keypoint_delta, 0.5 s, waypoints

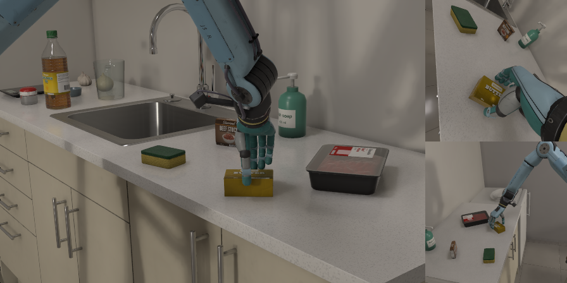R 62 372 1157, 0 100 0, 10 0 100, 77, tips 15 2 125, 21 94 126, 4 93 125, -12 92 122, -27 84 110. Camera 1326, -1 26 97, 100 3 0

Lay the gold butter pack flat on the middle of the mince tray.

R501517499501500515498500486t500507500i500494500m500490500r500490500l500498500
